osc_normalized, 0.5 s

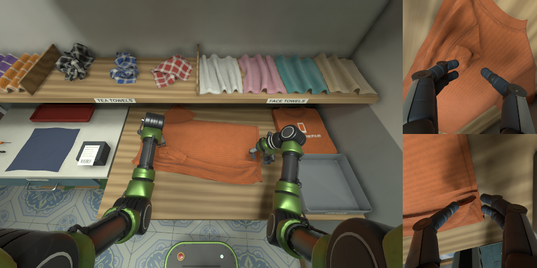R 538 -292 81, 0 0 -100, -30 -95 0, 40, tips 0 -29 145, 12 27 146, -12 28 146. L 637 214 104, 0 0 -100, 92 39 0, 40, tips 0 29 145, 12 -28 146, -12 -28 146. Base. Head 0 54. Camera 107 -1 901, 58 0 -82, 0 -100 0

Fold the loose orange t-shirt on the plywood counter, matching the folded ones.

[0.070, -0.011, 0.039, -0.020, -0.091, 0.023, 0.37, 0.000, 0.000, 0.000, 0.000, 0.000, 0.000, 0.000, 0.000, 0.000, 0.075, -0.031, 0.030, 0.001, -0.091, -0.022, 0.24, 0.000, 0.024, 0.000, 0.000, -0.024, 0.000, 0.000, -0.025, 0.001, 0.000, 0.000, 0.000, 0.000, 0.000]
